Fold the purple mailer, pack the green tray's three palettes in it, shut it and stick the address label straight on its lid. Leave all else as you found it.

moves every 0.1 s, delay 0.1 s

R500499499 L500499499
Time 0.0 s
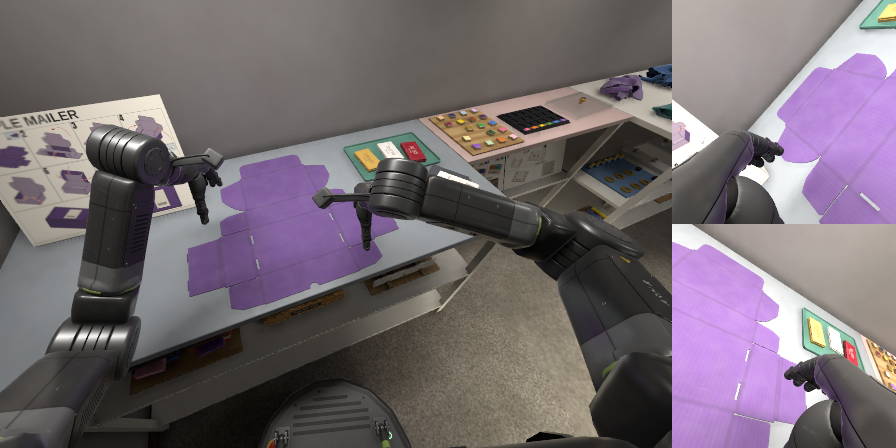C551 R517609342500600500492500600096t515488623i521606624m504606625r487607622l472604602e595581306 L430605356500600500508500400096t515512623i521394624m504394625r487393622l472396602e409608278 E495547

B499497502
B497489508
B494477516
B492465524
B489455530
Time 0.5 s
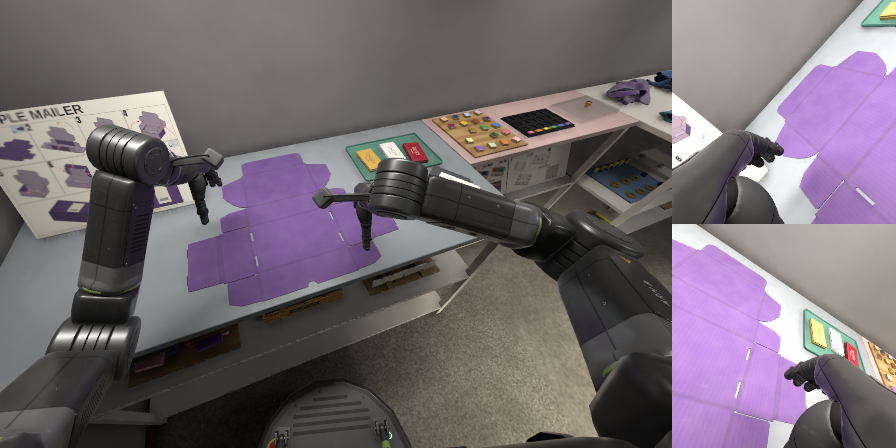C551 R517609342501600500492500600096t515488623i521606624m504606625r487607622l472604602e595581305 L431605356501600500508500400096t515512623i521394624m504394625r487393622l472396602e410608279 E495547

B487446536
B486440541
B486435545
B486434546
B485433546
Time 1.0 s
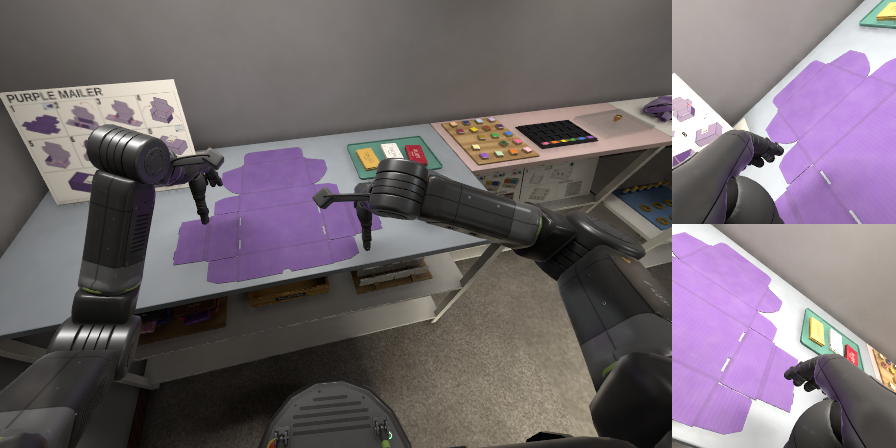C551 R517609343500600500492500600096t515488623i521606624m504606625r487607622l472604602e595581306 L431605356500600500508500400096t515512623i521394624m504394625r487393622l472396602e410608279 E495547

B485436543
B486440541
B488446537
B490454532
B491464525
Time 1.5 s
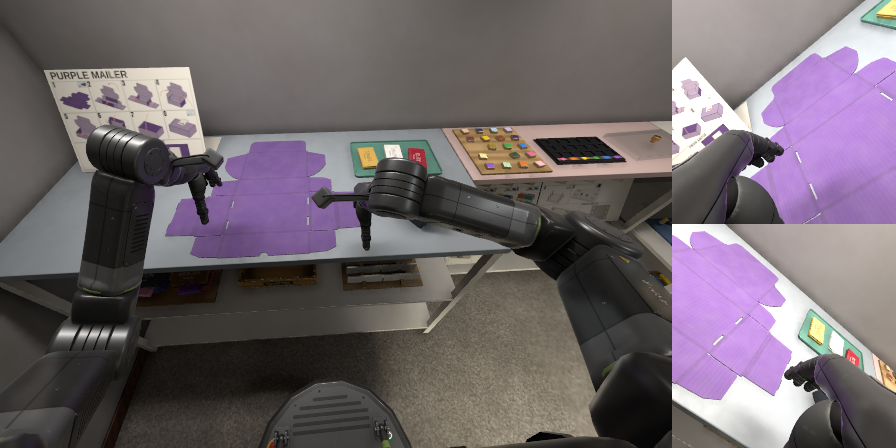C551 R516609343500600500492500600096t515488623i521606624m504606625r487607622l472604602e592581306 L430604356500600500508500400096t515512623i521394624m504394625r487393622l472396602e406608280 E495547

B494476517
B497488508
hold
L498500500
hold
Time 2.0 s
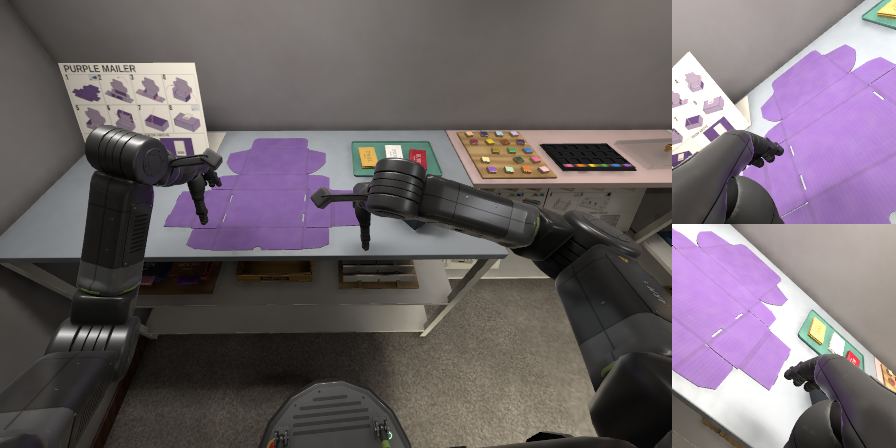C551 R516609343500600500492500600096t515488623i521606624m504606625r487607622l472604602e594581306 L430605356500600500508500400096t515512623i521394624m504394625r487393622l472396602e409608278 E495547

hold
hold
hold
hold
hold
R499500500t500503501i500497501m500497500r500497500l500498501 L497501499t500497501i500503501m500503500r500503500l500502501
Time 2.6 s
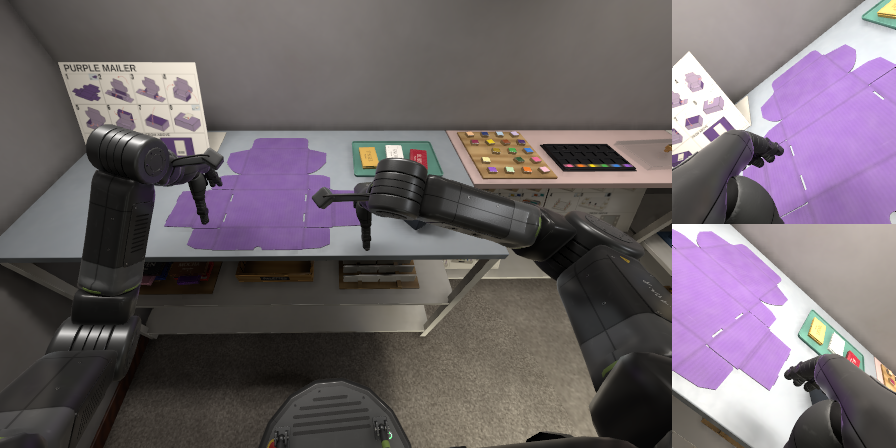C551 R517609342500600500492500600096t515488623i521606624m504606625r487607622l472604602e594581306 L430605356500600500508500400096t515512623i521394624m504394625r487393622l472396602e409608278 E495547

R498502501499500500500t500507502m500498500r500494500l500496502 L494503498499500500500t500493502i500504501m500502500r500506500l500504502
R496505503t500502501i500498501r500498500l500499501 L490506498t500498501i500502501r500502500l500501501
R494506504498500501500t500505500i500495500m500495500r500495500l500499501 L487507498499500500500t500495500i500505500m500505500r500505500l500501501
R493507504t500504500i500495500r500495500 L486509498498500500500t500496500i500505500r500505500
R494507504499501501500i500495500m500495500r500495500l500497502 L486510498i500505500m500505500r500505500l500503502
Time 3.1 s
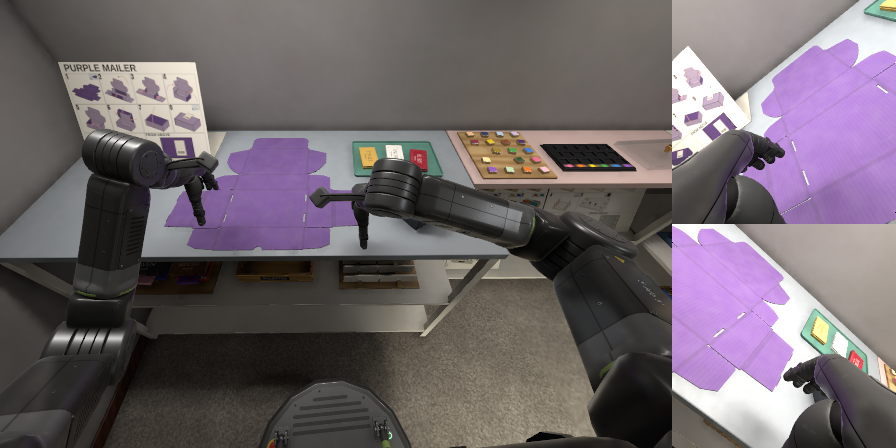C551 R515612344499600497492502600093t515492624i521599626m504602625r488601622l472602604e592582306 L426607355500600498508498400094t515508624i521400626m504398625r488399622l472398604e407609276 E495547

R495507504499501500500i500497499m500495500r500495500l500496502 L486509498498499500500i500504500m500505500r500505500l500504502
R495507505498500501500t500504500i500498498m500495500r500495500l500496502 L485509498t500496500i500505500m500505500r500505500l500504502
R494507505498500501500t500507500m500495500r500495500 L486509497498500500500t500493500i500505500m500505500r500505500
R494507505498500501500t500501500i500495499m500495500r500495500l501496502 L486510497498500500500t500502500i500505500m500505500r500505500l501504502
R494507504t500491498i500497499m500495500r500495500 L486508498t500509498i500505500m500505500r500505500
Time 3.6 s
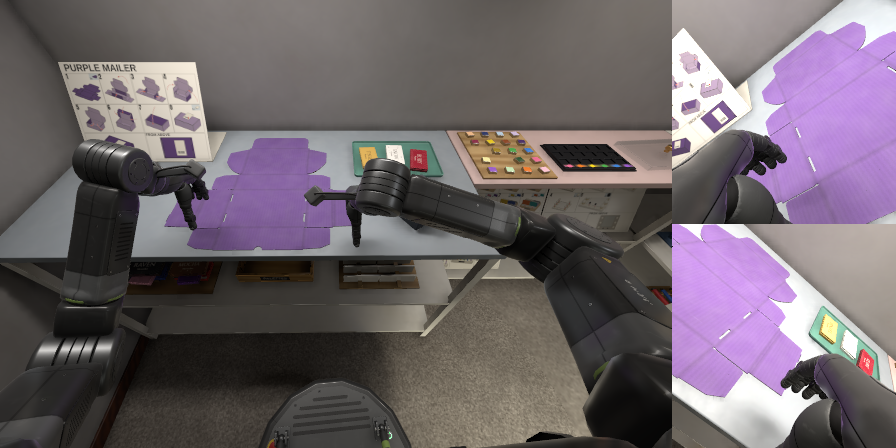C551 R512616346498600495493505600077t515502625i521592626m504594625r488593622l472597606e590584307 L419613355500600495508495400076t515498625i521408625m504406625r488407622l472403606e404609272 E495547

R495507504498500501500i500496500m500495500r500495500l500495502 L485509498499499500500i500505500m500505500r500505500l500505502
R494507504i500496500m500495500r500495500l500496502 L486509498498500500500i500505500m500505500r500505500l500504502
R494507505498501501500i500494500m500495500r500495500l500494502 L486509498i500505500m500505500r500505500l500506502
R494507505t500499500m500495500r500495500l500493501 L486509498498500500500i500505500m500505500r500505500l500507501
R495507505498501500500i500495500m500495500r500495500l500496500 L486509498i500505500m500505500r500505500l500504500
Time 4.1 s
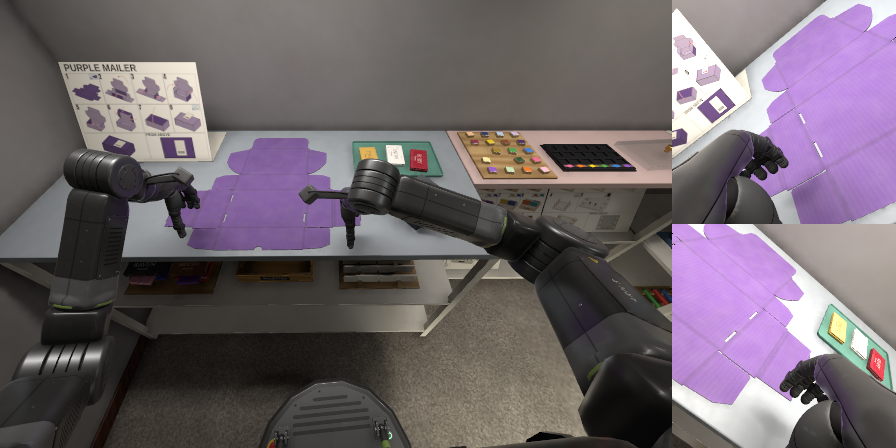C551 R509620349497600491493509599079t515492624i521584625m504587625r488585622l473588610e586586308 L412618354501600492509492401079t515508624i521416625m504413625r488415622l473412610e401610269 E495547

R495507504i500495500m500495500r500495500l500500499 L486509498498499500500i500505500m500505500r500505500l500500499
R495507505498500501500i500495500m500495500r500495500l499500498 L486509498i500505500m500505500r500505500l499500498
R494507505i500495500m500495500r500495500l499496498 L486509497498500500500i500505500m500505500r500505500l499504498
R494507505498500501500i500495500m500495500r500495500 L486509497498500500500i500505500m500505500r500505500
R494507504i500495500m500495500r500495500l500493499 L486508498i500505500m500505500r500505500l500507499
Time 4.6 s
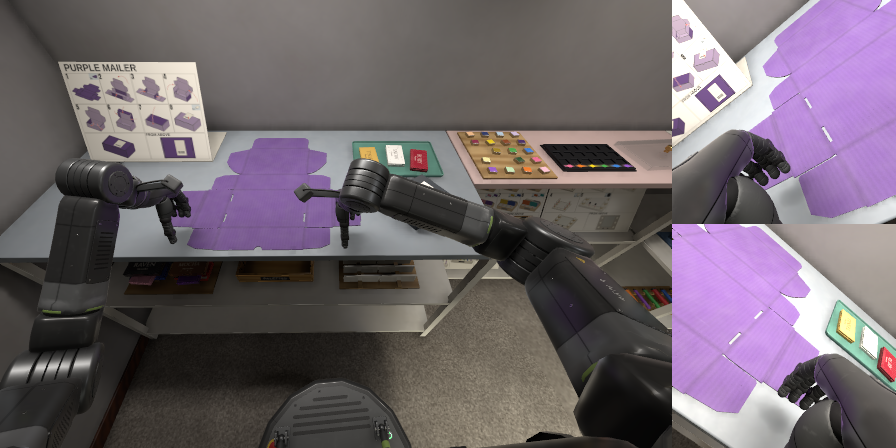C551 R506624352497599488494511599072t515491624i521577625m504579625r488578622l473580609e583587308 L405623353501599489509488401071t515508624i521423625m504421625r488422622l473420609e399609267 E495547

R495507504499500501500m500495500r500496500l500496500 L486508498499500500500i500504500m500505500r500504500l500504500
R496505503499500501500t500506502m500499500 L489507498499500500500t500493502i500502500m500501500
R498504502t500518503i500493499m500497499 L492505499499500500500t500481503i500507499m500503499
R499501501t500503500i500499500m500498500 Lt500496500i500501500m500502500
Rt500503499 Lt500496499i500499500
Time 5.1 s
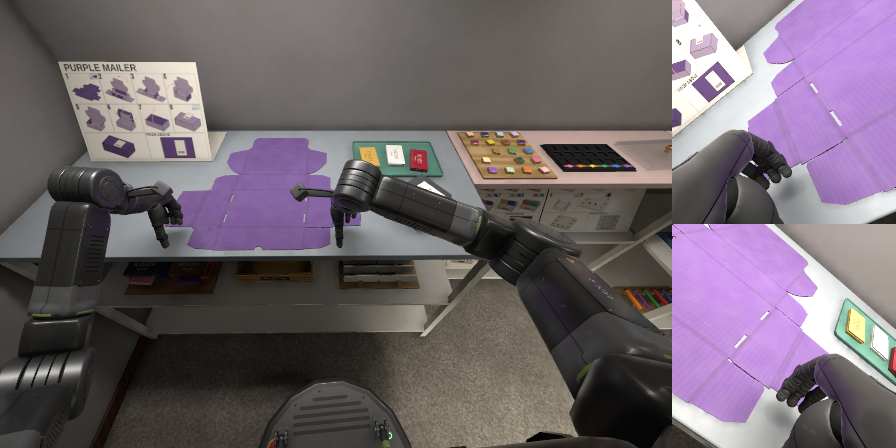C551 R503627353496599486494514599061t515497626i521572625m504575625r488573622l473575609e581588309 L399627353501599487509487401060t515502625i521428625m504425625r488427622l472425609e398609265 E495547

R501499500t500502498 Lt500497498
Rt500507499 Lt500492499
Rt500510499 Lt500489500
R501499499t500511500 Lt500487500
Rt500513500 Lt500493500i500502500m500501500
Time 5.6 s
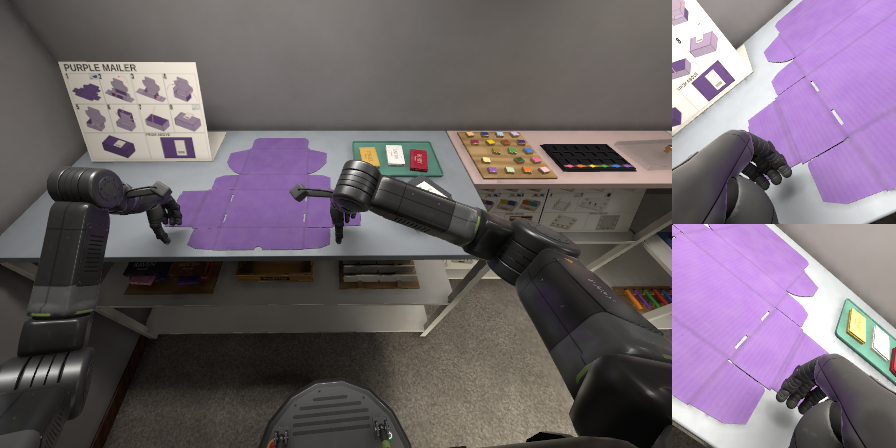C551 R503627354496599486494513599049t515508624i521572625m504573625r488573622l473575609e581588309 L399627353501599487509486401047t515490625i521428625m504428625r488427622l472425609e398609265 E495547

R502498498t500511499i500496499m500497499 L502498498t501480497i500510498m500505499
Rt501524495i500488497m500493498 Lt500497500i501500500m499500500
Rt500503500i500501500m500501500 Lt500495500i500501500m499500500
Rt500508499i500499500m500499500 Lt499504501i500494501m500497500
Rt499492502i500508502m500504501
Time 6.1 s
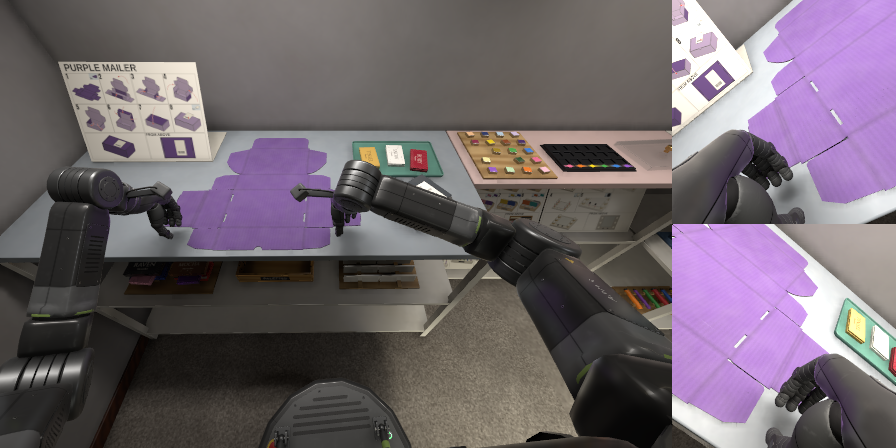C551 R503627353496599486494513599022t516529622i521564624m504568624r488573622l473575609e581588308 L399627352501599487509487401033t516478624i521431625m504429625r488427622l472425609e398609265 E495547

hold
L501498499e494496499
Le484488496
Le475480494
Le473476493
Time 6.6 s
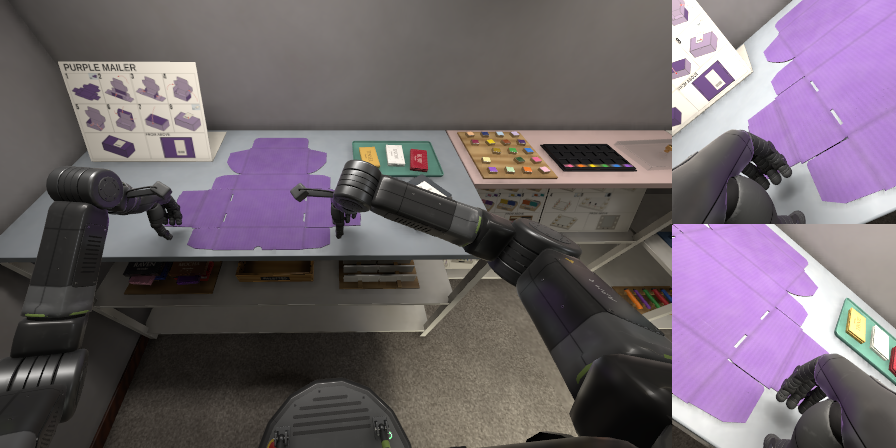C551 R503627353496599486494514599035t515522624i521572625m504572625r488573622l473575609e581588308 L399627352501599486509486401036t515479624i521428625m504428625r488427622l472425609e392605263 E495547

Le475475494
Le477474495
Le480476496
hold
hold
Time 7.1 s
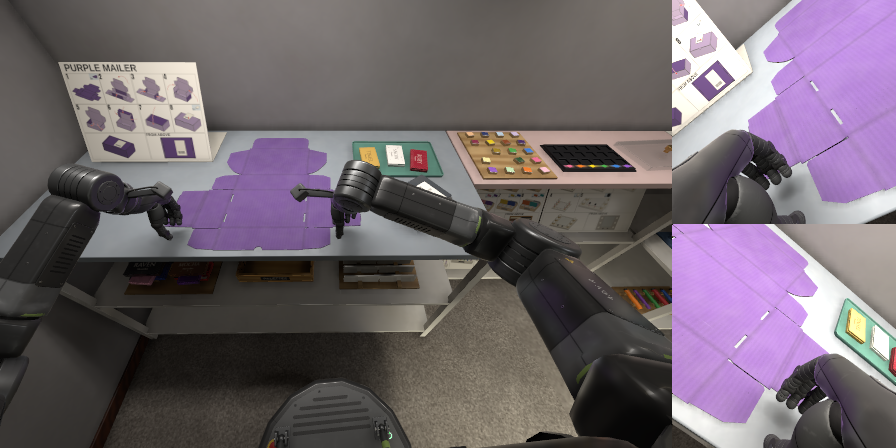C551 R503627353496599486494513599035t515522624i521572625m504572625r488573622l473575609e581588308 L399627352501599486509486401036t515479624i521428625m504428625r488427622l472425609e382594261 E495547

hold
hold
hold
Re495511496
Re490522491
Re486528488
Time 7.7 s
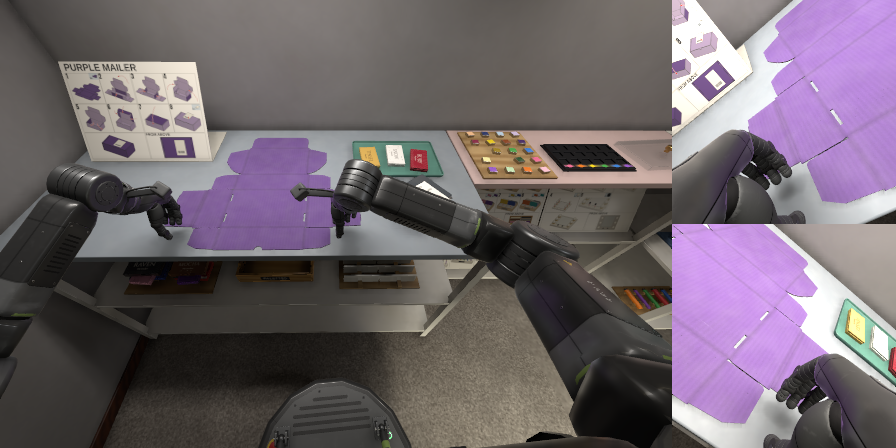C551 R503627353496599486494514599035t515522624i521572625m504572625r488573622l473575609e580592307 L399627352501599487509486401036t515479624i521428625m504428625r488427622l472425609e382594261 E495547

Re484527487
Re486522489
hold
R501499499
hold
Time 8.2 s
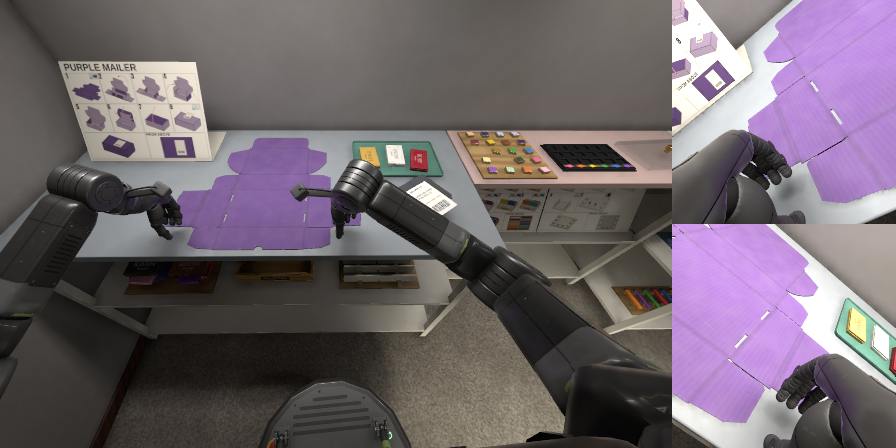C551 R504627353496599486494514599035t515522624i521572625m504572625r488573622l473575609e575601303 L399627352501599487509486401036t515479624i521428625m504428625r488427622l472425609e382594261 E495547

hold
R501511499 L501510499
R501522499 L500521499
R501527499 L501526499
R501521500 L501521500
R501516500 L501516499
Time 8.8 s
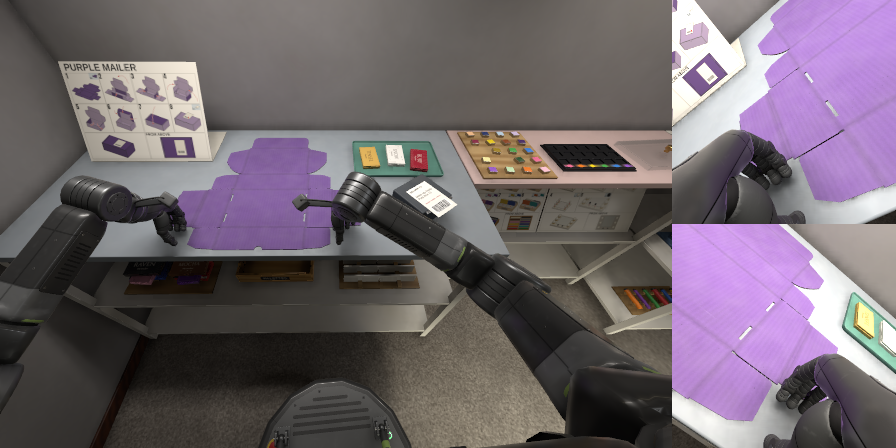C551 R504635353496599486494514599035t515522624i521572625m504572625r488573622l473575609e576604300 L399635352501599486509486401036t515479624i521428625m504428625r488427622l472425609e384597259 E495547

R501510499 L501510499500499500500
R501506499 L501506498
Rm500502501
Ri501502500
Li500498501
Ri501503501m499503502
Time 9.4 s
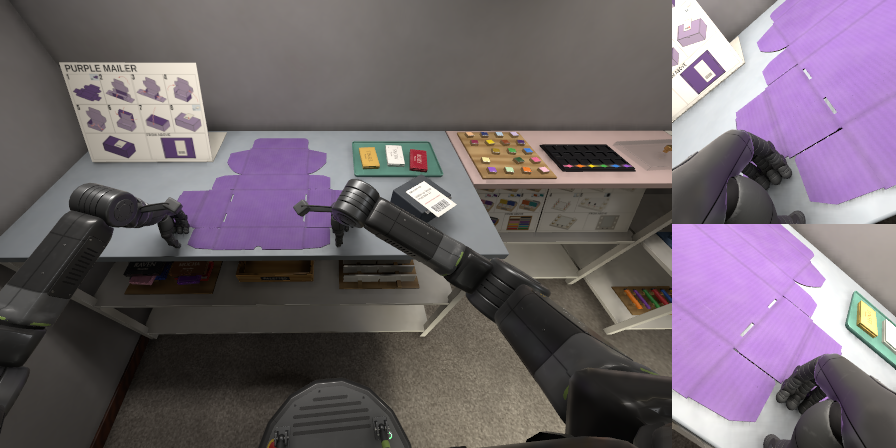C551 R503637355495599488494512599034t515522624i521570625m504570624r488573622l473575609e575605300 L399637353502599488510488401035t515479624i521429625m504428625r488427622l472425609e384598260 E495547

R498504498m499504502 L504504498m500500501
R492501498i501504501 L510502498i500497501
R490501498m500504502 L512501498498501500500i501497501
R493501498498500500500m500504502 L509501499i501497501
Ri500503501
Rm500504502 L504501499
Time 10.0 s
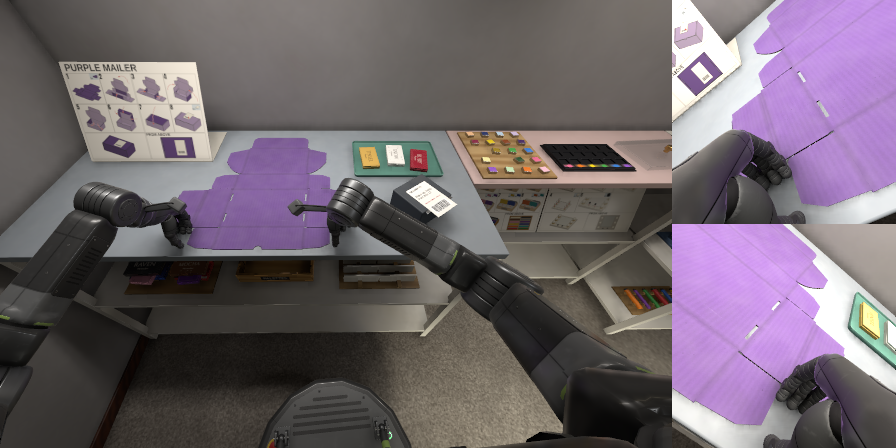C551 R501637354496599487494513599035t515522624i521572625m503572625r488573622l473575609e573605301 L401636353501599487510487401036t515479624i520428625m504428626r488427622l472425609e384598260 E495547

Li502497501
R498502498m501504501 L504501498
R498502493i501502500 L503502493499502499500
R499502485 L503502486499504498500
R499502473 L502502475499508497500
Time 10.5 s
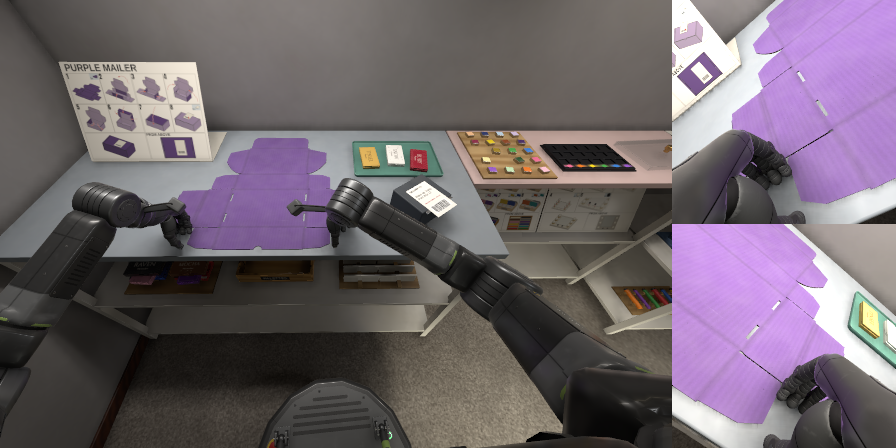C551 R501636352496599487495513599039t515522624i520575626m504576626r488573622l473575609e573605300 L401636351502599487508487401038t515479624i521424626m504428626r488427622l472425609e383598258 E495547

R499503465i501500500 L502503466499510496500
R498503466i501499500m500499501 L501503468499509497500i502504499
R498503474m500498501 L502503475498507497500
R498502486i502498500m500497501 L504502487498504498500i502505499
R498502493 L505501494
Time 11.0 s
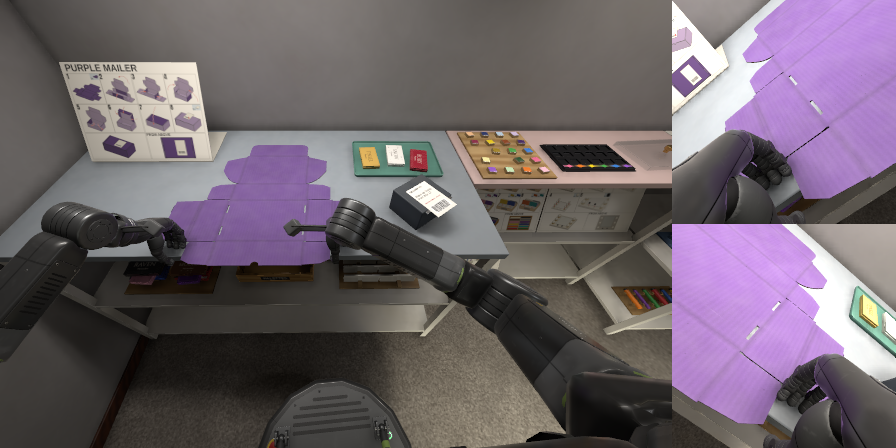C551 R501636341496599487495512599038t515521624i520573626m504575626r488573622l473575609e576609296 L401636340504599487497487401036t515479624i521427625m504428625r488427622l472425609e377595247 E495547

R497501496i502499499m500497500 L506500498i501502500
R496501497 L507499498
R496498497499499503500i503500500 L507497498499501497500
R497494497499500506500 L506493499499501495500i502499500
R497490497499500509500m500499500 L505490499500500491500i502498500
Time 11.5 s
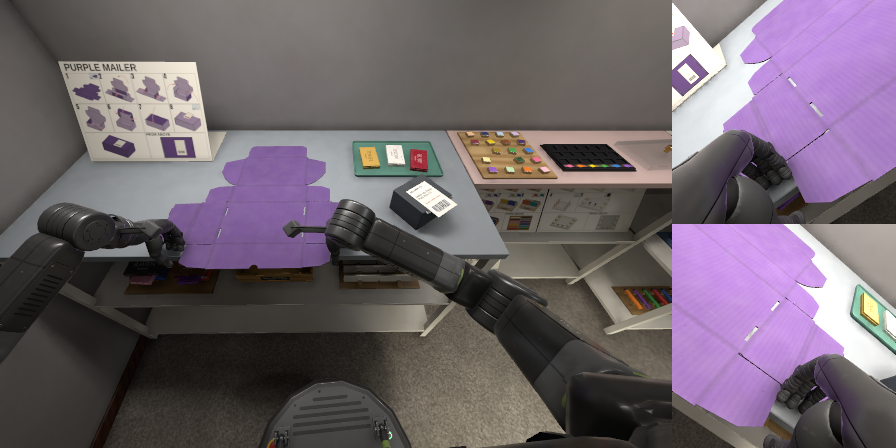C551 R501636340494599486495513599035t515521624i520572625m504572626r488573622l473575609e576609295 L401636339506599486497486401035t515479624i520430625m504428626r488427622l472425609e377594247 E495547

R497487498499500512500i503501500m500500499 L506488499500500488500i503498501
R496485498499500515500 L507486499499499485500i503497501
R494483497499501518500 L508484499499499482500i503496501
R491483497498501521500m500501500e511505489 L511484499499500480500i504496501
R488484497498499521500i504502501 L514485499499501480500i504495501
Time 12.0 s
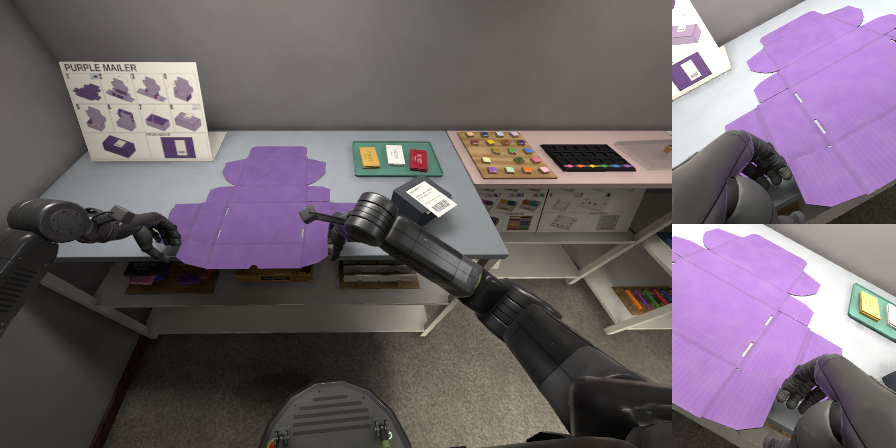C551 R499629340471595486496513599035t515521624i520571624m504572625r488573622l473575609e581611292 L402628339530595486497487401035t515479624i520431625m504428626r488427622l472425609e376594246 E495547

R483485498499496515500 L519486499499504486500i504494501
R481487498499493507500 L522488499499506493500
R484493498i502503501 L517494499498506498500i502493501
R491499498498496500500i501503501 L510500499i501493502
R497503497i501503501 Li501493502
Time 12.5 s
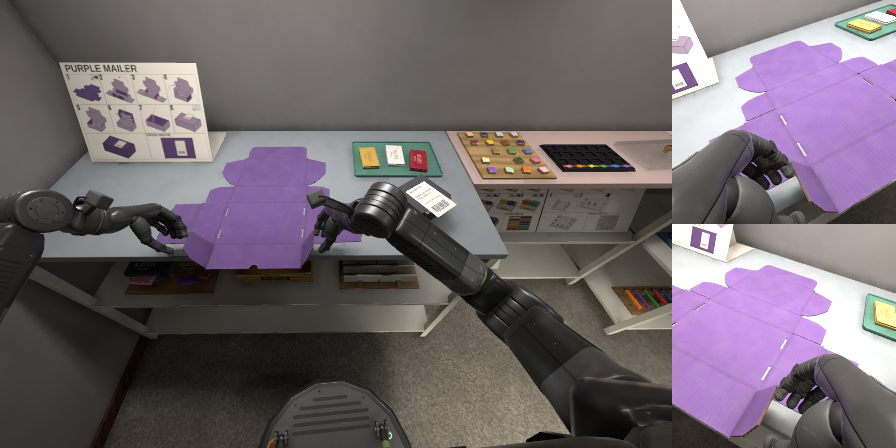C551 R493622341459590484489513599035t515521624i524571625m504572625r488573622l473575609e580611293 L408622340541590484490487401035t515479624i523430625m504428626r488427622l472425609e377594248 E495547

Ri501503502 Li501492502
Ri500503502 L504504499499501500500
R495503498499497499500 L508503499499503500500i500491501
R487501499499494499500i499503501 L515500500499506500500
R478500499498491499500 L524499501498509500500i499491501
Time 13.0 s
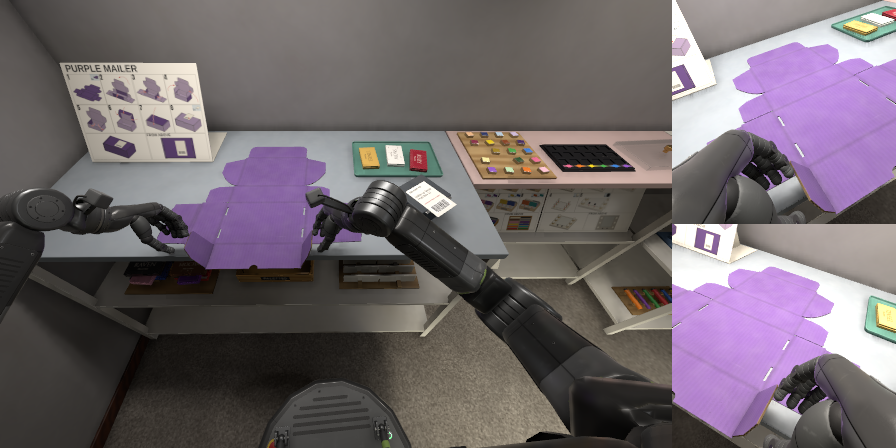C551 R492621341460590484487512598036t515521624i523572626m504572625r488573622l473575609e580610293 L409621340541590484488488401036t515479624i523429625m504428626r488427622l472425609e377594249 E495547

R472502499498490500500i499504500 L529501501498510500500i499491501
R471507500498490498500i498503500 L531506501498510502500
R472511500499489495500 L531510501499511505500i498491501
R472508501501489493500i498501500 L530509502502511507500i498496500
R475509500503489491500 L528509501503511510500i499499500
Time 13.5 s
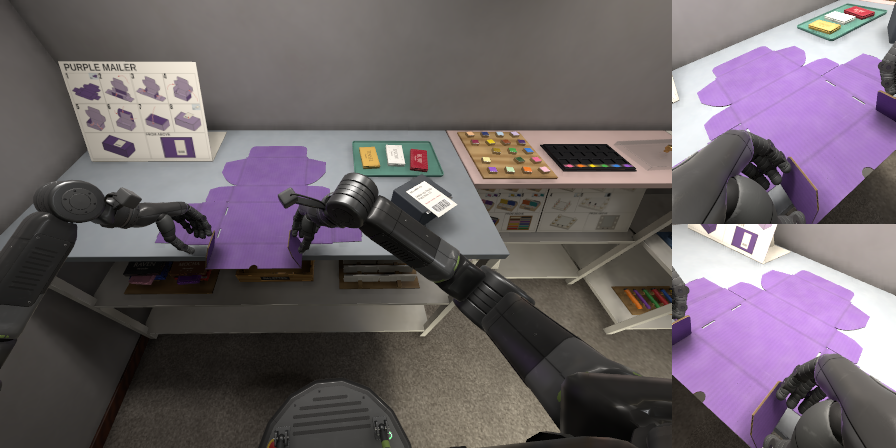C551 R480623340466591476471514595037t515521624i521574626m504572625r488573622l473575609e571608297 L422623339534591477473486405040t515479624i521421626m504428626r488427622l472425609e381596254 E495547

R477512499505489489500i499500500 L526512500504511511500i499501500
R480516499505489489500 L522515500504511511500i500503500
R483520499505491489500 L519519500505509511500i500504500
R487522499505494489500i501499499 L515522499505506511500i501504500
R492514504505497491500 L510515504505503510500i501504500
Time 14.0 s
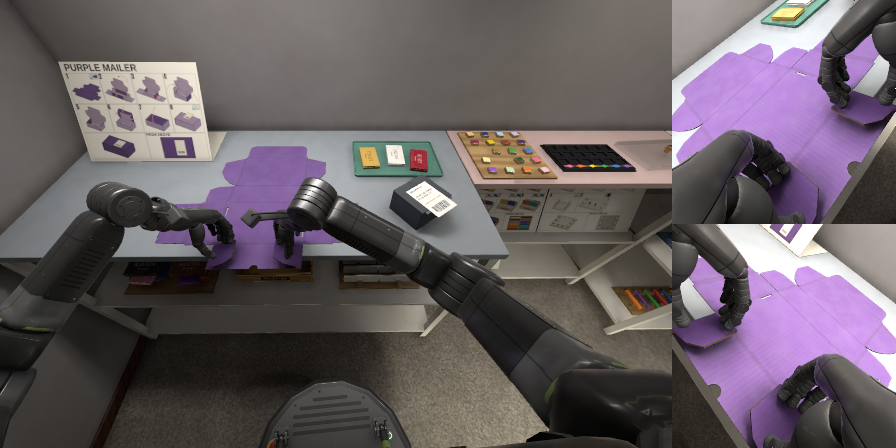C551 R470631340488597479458514590037t515521624i520574626m504572625r488573622l473575609e559605302 L432631340513597479460486410038t515479624i520424626m504428626r488427622l472425609e385599259 E495547

R498500514504499494500 L504501514503501508500i501503499
R505486529503500495500i501500500 L497487528502500506500i500501500
R510478544503502494500 L491478543502499506500
R517477552502505495500e494470519 L482477552503496505500
R526482554501509497500 L474482554502491503500
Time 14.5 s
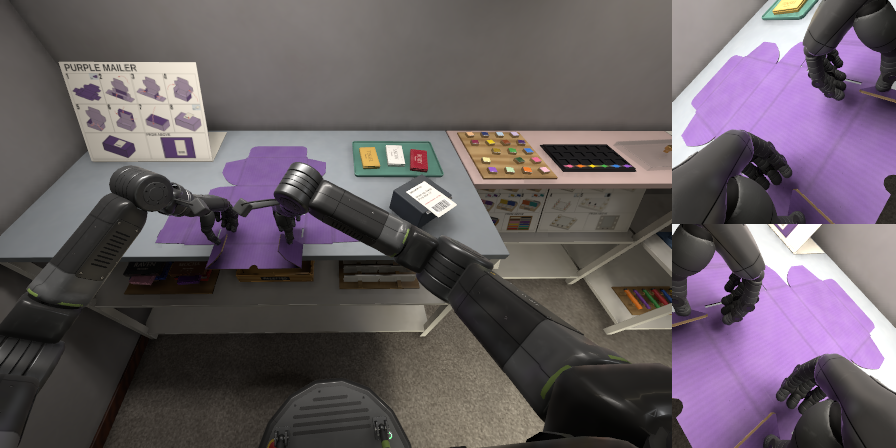C551 R472628356500599484460514591036t515521624i521572625m504572625r488573622l473575609e552595309 L430628356501599484461486409036t515479624i521428626m504428626r488427622l472425609e392597272 E495547

R537489551501512499500 L464489550501487501500
R545495546501515500500 L456494545501484501500
R550500542501516500500 L451499541501484501500
R552505540501517500500 L448504539501484501500
R546509534501514500500 L454508533501485500500
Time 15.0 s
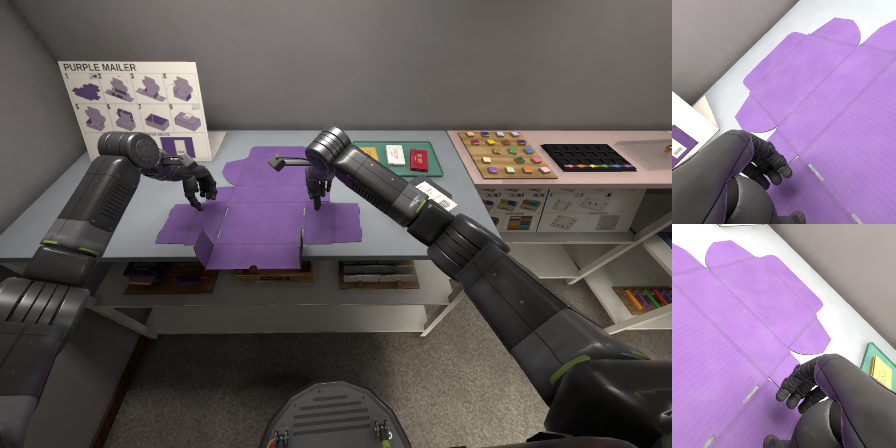C551 R493626379497599485483514598036t515521624i521572625m504572625r488573622l473575609e558589312 L409626378503599485484485402036t515479624i521428626m504428626r488427622l472425609e398588286 E495547

R536510526500511500500 L463510525501488500500
R523507515500506500500 L477508515501493501500
R511503506501503500500 L489503506
hold
hold
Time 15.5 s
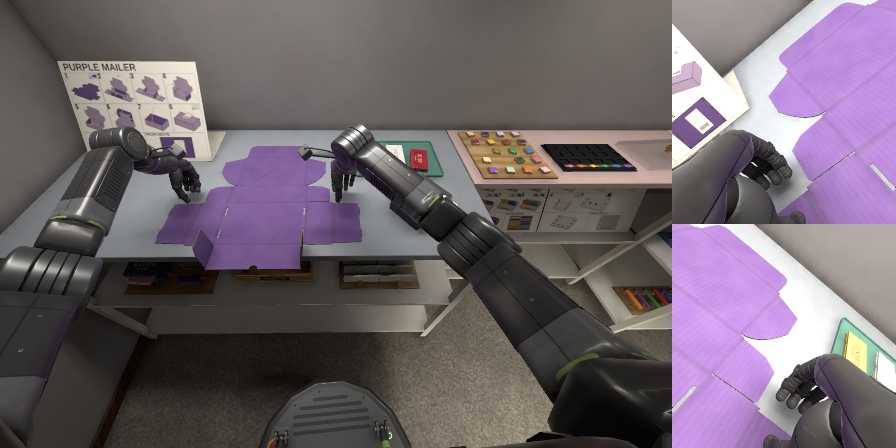C551 R503629386496599486494514599036t515521624i521572625m504572625r488573622l473575609e561589312 L398629386505599485495485401036t515479624i521428626m504428626r488427622l472425609e402583292 E495547

R501499499
R501501499 L500501499
R501510500 L500510499
R500519500 L500519498500499500500
R500520500 L501520498
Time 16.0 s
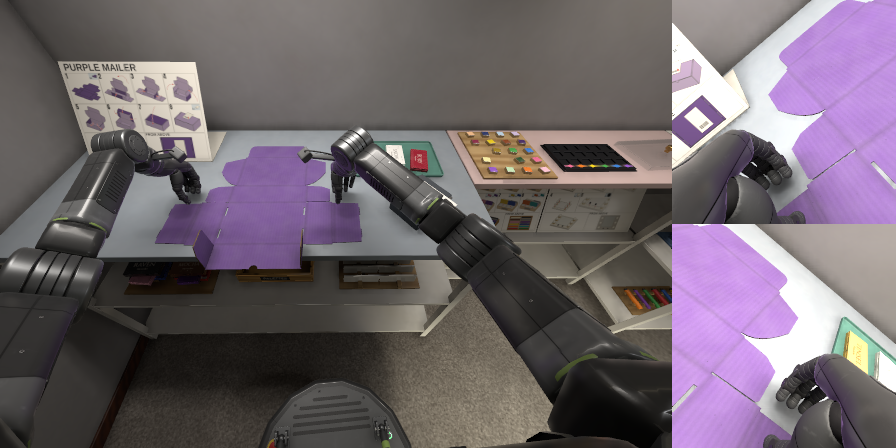C551 R503632387496599486494514599036t515521624i521572625m504572625r488573622l473575609e561590311 L398632386505599486496486401036t515479624i521428626m504428626r488427622l472425609e402584292 E495547

R499514500 L502514499
R495506499 L507506500
R490502498 L512502498
R491501498e493496502 L512502498i500499500
Rm500501501
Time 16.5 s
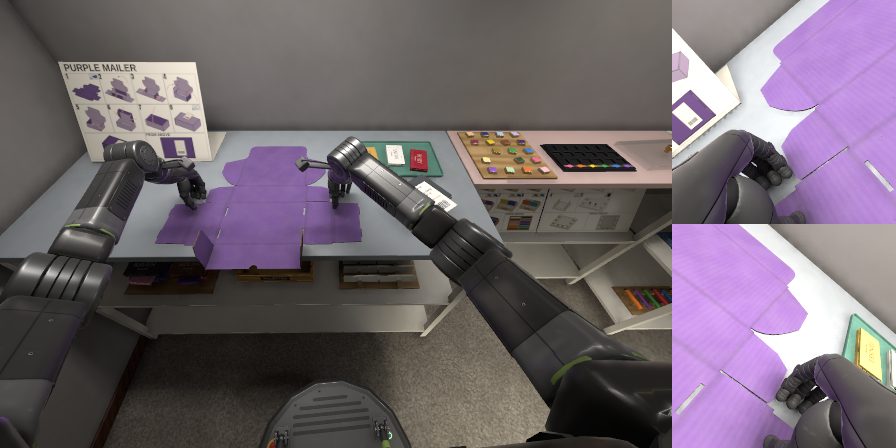C551 R500637387496599486494513599035t515521624i521572625m504572624r488573622l473575609e558592311 L400637386504599486496487401036t515479624i520429626m504429625r488427622l472425609e404586292 E495547

Ri500501501 Li501499500m500498500
Li501498500
Li502498500
R499501496i501502501m500502502 L504501496
R499501492 L504501492i502498500m500498501
R499501483m500502501 L504501484i502498500
R500502473i502502500 L504501475
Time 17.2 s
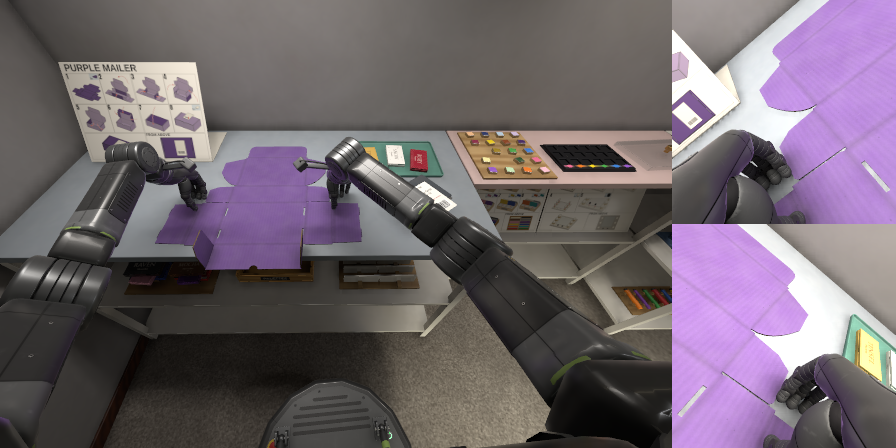C551 R500637386496599487495513599036t515521624i520572626m504573626r488573622l473575609e559592311 L400637385504599487497487401037t515479624i521427625m504427625r488427622l472425609e402589289 E495547

R499502466i502501500 L504501468e477514472
R499502465 L504501466499501499500
R499502469 L505502470i502501501
R499502476 L505502478
R499502485i502499499 L505501486
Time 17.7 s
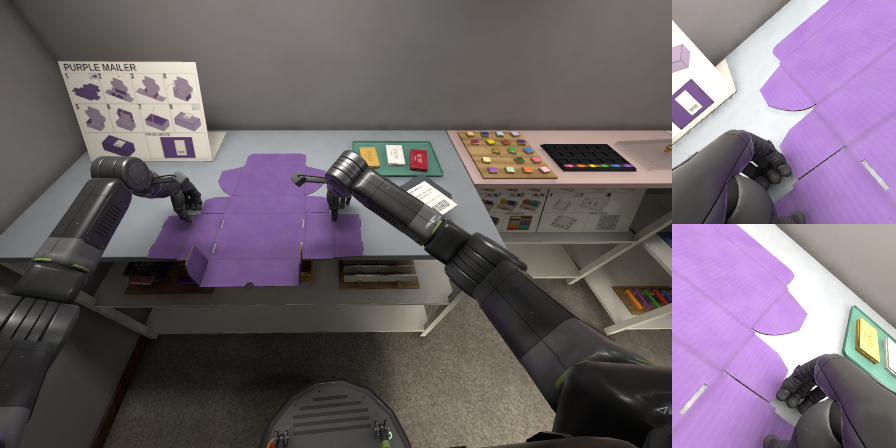C551 R501636373496599488495512599037t515521624i521574626m504573626r488573622l473575609e567598306 L400636372504599487497487401038t515479624i521427625m504427625r488427622l472425609e392594276 E495547

R498501492 L506501493m500501501
R497501496m500499500
R496501497 L507500498
R496499497499499502500 L507499498499501498500
R496495496499499504500i502501501 L507496498499501496500
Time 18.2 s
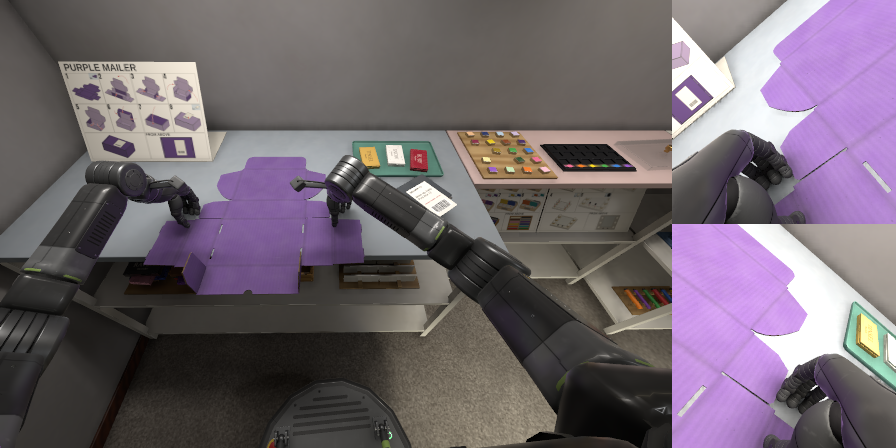C551 R501637371497599487495513599036t515521624i521572625m504573625r488573622l473575609e567599306 L400636369504599487497487401036t515479624i521428626m504427626r488427622l472425609e391594275 E495547

R497491497499500507500 L506492499499501493500i502499500m500501500
R496488497499500510500 L506488499500501490500
R496486498499500514500 L507485499500500487500m500500499
R494484498499500517500i503501501 L508485499499499483500
R492482497499501520500 L510484499499499480500
